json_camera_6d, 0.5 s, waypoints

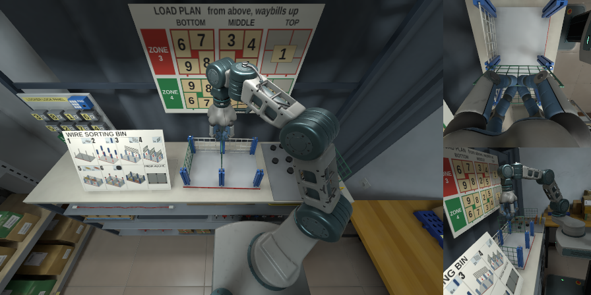R 1 -50 632, 0 65 76, -73 53 -44, 5, tips 0 -12 156, 12 0 156, 0 12 156, -12 0 156. Base. Camera 1552, 0 -65 -76
{"arm": {"position": [0.001, -0.050, 0.632], "rotation": [0.689, 0.551, -0.471, -0.725, 0.526, -0.444], "gripper": 0.005, "thumb": [0.000, -0.012, 0.156], "index": [0.012, 0.000, 0.156], "middle": [0.000, 0.012, 0.156], "ring": [-0.012, 0.000, 0.156]}, "base": [0.000, 0.000, 0.000]}

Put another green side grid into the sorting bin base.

{"arm": {"position": [0.003, -0.008, 0.670], "rotation": [0.688, 0.552, -0.471, -0.725, 0.526, -0.444], "gripper": 0.000, "thumb": [0.000, -0.002, 0.150], "index": [-0.006, -0.001, 0.146], "middle": [0.000, -0.007, 0.146], "ring": [0.006, -0.001, 0.146]}, "base": [0.000, 0.000, 0.000]}
